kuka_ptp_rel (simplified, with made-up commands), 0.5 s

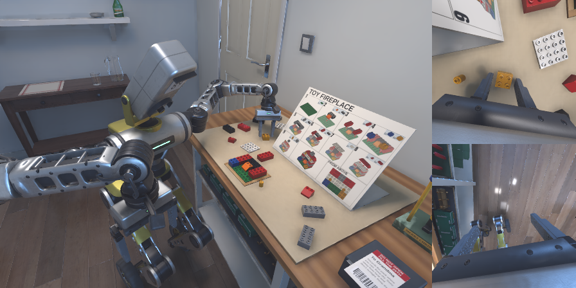R joints 136 49 -113 101 121 -98 49, 403 -233 136, 0 0 -100, 0 -100 0, 110. L joints 77 121 -66 112 -69 92 -51, 230 505 38, 15 -16 -98, -72 -69 0, 46. Torso joints 197. Base. Camera 741 -378 588, -59 62 -52, 72 69 1

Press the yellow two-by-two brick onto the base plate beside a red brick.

L: PTP_REL {A1 -5.06, A2 -4.70, A3 5.72, A4 2.31, A5 -6.46, A6 6.31, A7 6.70}
